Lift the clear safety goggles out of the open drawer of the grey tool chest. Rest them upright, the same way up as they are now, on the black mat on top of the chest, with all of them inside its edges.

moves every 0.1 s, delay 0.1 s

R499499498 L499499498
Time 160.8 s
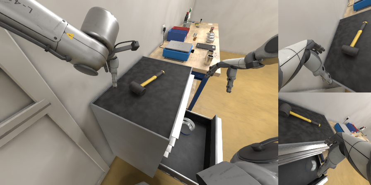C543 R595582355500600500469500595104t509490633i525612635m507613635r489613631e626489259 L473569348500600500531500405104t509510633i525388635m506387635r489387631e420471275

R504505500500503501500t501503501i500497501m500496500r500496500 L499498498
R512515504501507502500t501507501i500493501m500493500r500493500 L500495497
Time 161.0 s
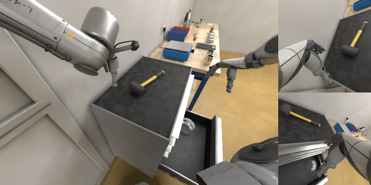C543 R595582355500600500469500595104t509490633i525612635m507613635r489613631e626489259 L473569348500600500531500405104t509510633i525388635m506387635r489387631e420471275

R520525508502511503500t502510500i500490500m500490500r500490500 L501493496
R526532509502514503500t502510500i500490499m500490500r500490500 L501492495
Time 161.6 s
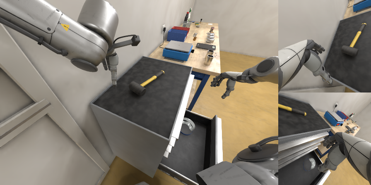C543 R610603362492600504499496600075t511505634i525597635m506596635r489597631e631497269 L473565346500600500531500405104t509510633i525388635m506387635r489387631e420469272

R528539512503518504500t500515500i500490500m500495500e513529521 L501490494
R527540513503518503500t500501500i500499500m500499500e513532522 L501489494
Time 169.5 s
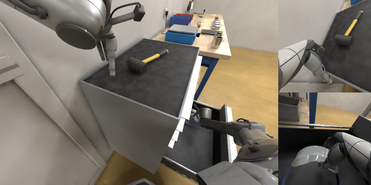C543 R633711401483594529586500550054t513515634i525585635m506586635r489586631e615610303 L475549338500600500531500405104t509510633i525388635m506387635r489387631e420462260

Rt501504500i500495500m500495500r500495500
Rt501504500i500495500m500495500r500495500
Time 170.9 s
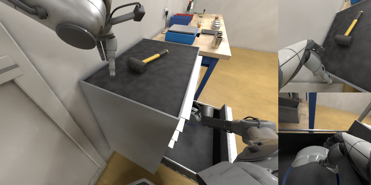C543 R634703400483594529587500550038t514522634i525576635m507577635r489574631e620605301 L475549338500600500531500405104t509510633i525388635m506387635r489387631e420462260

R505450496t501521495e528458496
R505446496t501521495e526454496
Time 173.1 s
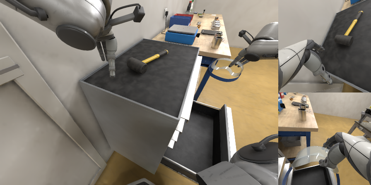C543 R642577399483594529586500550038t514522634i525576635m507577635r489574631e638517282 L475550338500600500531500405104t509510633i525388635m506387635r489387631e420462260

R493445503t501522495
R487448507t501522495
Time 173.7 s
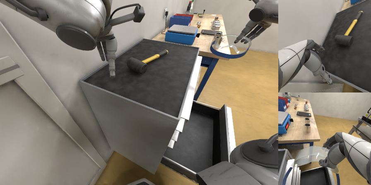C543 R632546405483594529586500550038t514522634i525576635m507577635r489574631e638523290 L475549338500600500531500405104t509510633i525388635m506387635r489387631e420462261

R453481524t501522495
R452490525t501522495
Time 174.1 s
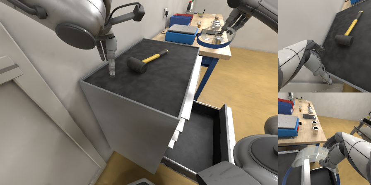C543 R613539415483594529586500550038t514522634i525576635m507577635r489574631e629534311 L475549338500600500531500405104t509510633i525388635m506387635r489387631e420462260

R450500524t501522495
R451500524t501522495
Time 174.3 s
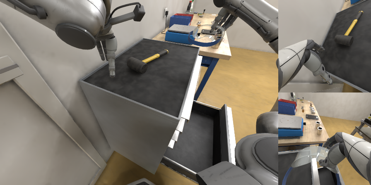C543 R602539421483594529586500550038t514522634i525576635m507577635r489574631e622536320 L475549338500600500531500405104t509510633i525388635m506387635r489387631e420462260

R452500524t501522495
R451500524t501522495
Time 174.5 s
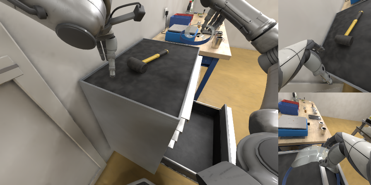C543 R592540426483594529586500550038t514522634i525576635m507577635r489574631e615538328 L475549338500600500531500405104t509510633i525388635m506387635r489387631e420462260

R451499524t501522495e459498527
R451499524t500522495
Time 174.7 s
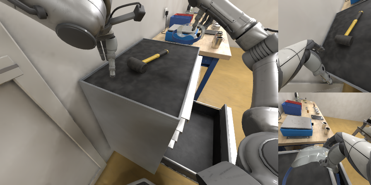C543 R581540432483594529586501550038t514522634i525576635m507577635r489574631e606538335 L476549338500600500531500405104t509510633i525388635m506387635r489387631e420462260

R452499523t500522495
R452500523t500522495
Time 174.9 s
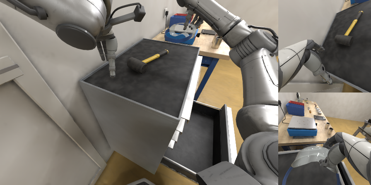C543 R571540437483594528586501550038t514522634i525576635m507577635r489574631e597537340 L476549338500600500531500405104t509510633i525388635m506387635r489387631e420462260

R452500523t500522495
R454500522t500522495
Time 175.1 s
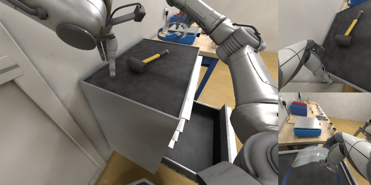C543 R561540442483594528586501550038t514522634i525576635m507577635r489574631e586536344 L476549338500600500531500405104t509510633i525388635m506387635r489387631e420462260

R456500521t500522495
R461499519t500522495
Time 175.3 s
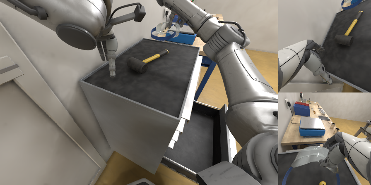C543 R551541447483594528586501550038t514522634i525576635m507577635r489574631e575535348 L476549338500600500531500405104t509510633i525388635m506387635r489387631e420462260

R466499517t500522495
R471500514t500522495
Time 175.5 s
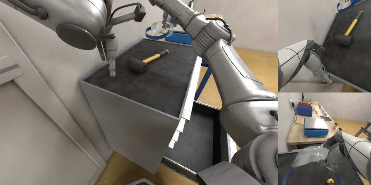C543 R543541452483594528586501550038t514522634i525576635m507577635r489574631e564533349 L476549338500600500531500405104t509510633i525388635m506387635r489387631e420462260

R475500511t500522495
R484499506t500522495
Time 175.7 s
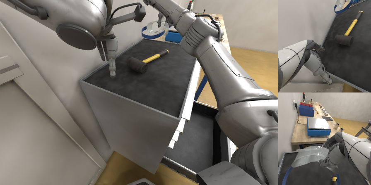C543 R537541455483594528586501550038t514522634i525576635m507577635r489574631e553530350 L476549338500600500531500405104t509510633i525388635m506387635r489387631e421461260

R494498501t500522495i498488497
Rt500522495
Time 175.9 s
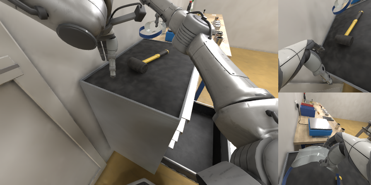C543 R534541456483594528586500550038t514522634i525576635m507577635r489574631e545528349 L476549338500600500531500405104t509510633i525388635m506387635r489387631e421461260

Rt500522495
R501500497501500500500t500522495
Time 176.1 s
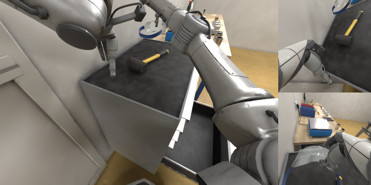C543 R534541457483594529586500550038t514522634i525576635m507577635r489574631e544528349 L476549338500600500531500405104t509510633i525388635m506387635r489387631e421461260

Rt500522495
R500502497t500522495
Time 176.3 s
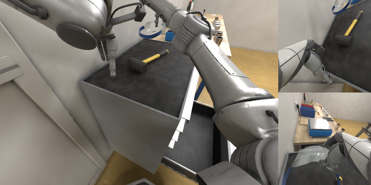C543 R534541457483594529586500550038t514522634i525576635m507577635r489574631e545528349 L476549338500600500531500405104t509510633i525388635m506387635r489387631e421461260

R499510497t500522495
R500519497t500522495
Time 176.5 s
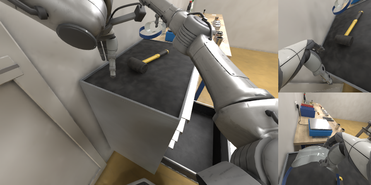C543 R534542457483594530586500550038t514522634i525576635m507577635r489574631e546529349 L476549338500600500531500405104t509510633i525388635m506387635r489387631e421461260

R501526498t500522495
R501527499t500522495e512518502
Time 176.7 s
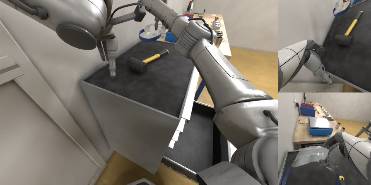C543 R534547457483594530587500550038t514522634i525576635m507577635r489574631e549532350 L476549338500600500531500405104t509510633i525388635m506387635r489387631e421462260

R499525498t500522495
R499521497t500522495
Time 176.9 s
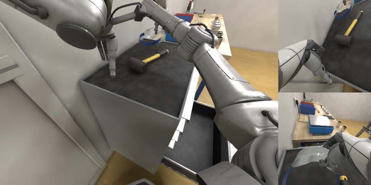C543 R534553457483594530587499550038t514522634i525576635m507577635r489574631e552536350 L476549338500600500531500405104t509510633i525388635m506387635r489387631e420461260

R500518497t500522495
R500514498t500522495
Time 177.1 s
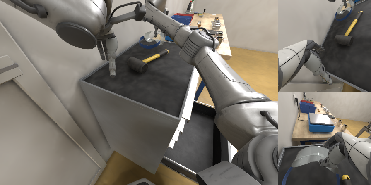C543 R534558457483594530587500550038t514522634i525576635m507577635r489574631e555539351 L476549338500600500531500405104t509510633i525388635m506387635r489387631e420461260

R500511498t500522495
R499507498t500522495
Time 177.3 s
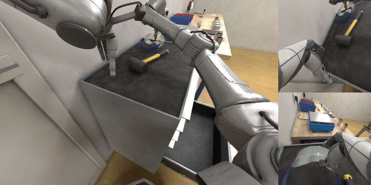C543 R534561457483594530587500550038t514522634i525576635m507577635r489574631e556542351 L476549338500600500531500405104t509510633i525388635m506387635r489387631e420461260

Rt500522495
Rt500522495
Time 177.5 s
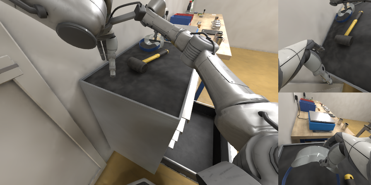C543 R534562457483594530586500550038t514522634i525576635m507577635r489574631e557543351 L476549338500600500531500405104t509510633i525388635m506387635r489387631e420461260

R500500498t499521495
Rt499521495i499488497
Rt499514497i500492498m500496499r500497499
Rt500503500i500498500m500499500r500499500
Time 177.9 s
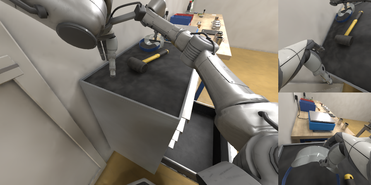C543 R534562457483594530586500550039t514521634i525576635m507577635r489573631e557543351 L476549338500600500531500405104t509510633i525388635m506387635r489387631e420461260

Rt500499500i500501500m500501500r500501500
hold
R499500498i500501500m500501500r500502500
Rt500500499i500501500m500501500
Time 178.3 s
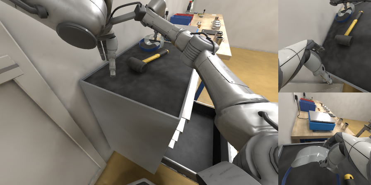C543 R534562457483594530586500550042t513520634i525577635m507578635r489574631e557543351 L476549338500600500531500405104t509510633i525388635m506387635r489387631e420461260

Rt500497500i499504500m500504500r500504500
Rt499493500i499508500m500508500r500510500
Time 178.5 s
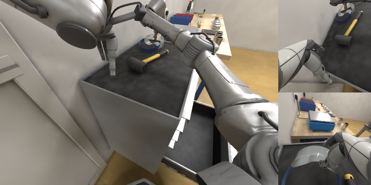C543 R534563457483594529586500550042t513519634i525578635m507578635r489576631e557543351 L476549338500600500531500405104t509510633i525388635m506387635r489387631e420461260

Rt499491500i500511500m500511500r500513500
Ri500509500m500509500r500512500
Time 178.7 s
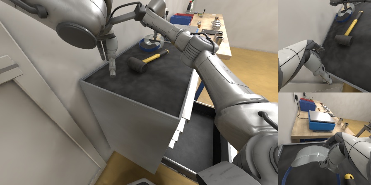C543 R534563457483594529586500550049t513517634i524582635m507582635r489580632e557543351 L476549338500600500531500405104t509510633i525388635m506387635r489387631e420461260

hold
Rt500499500i500502500
